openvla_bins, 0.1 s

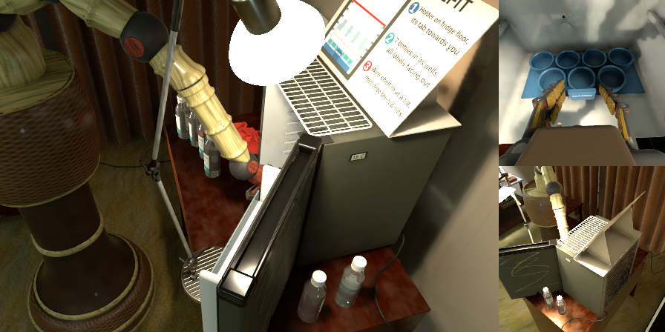R 168 105 1267, 66 38 64, 27 68 -68, 76. Base. Camera 1780, 5 -72 -69

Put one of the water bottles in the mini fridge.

121 118 115 128 128 128 146 128 128 128
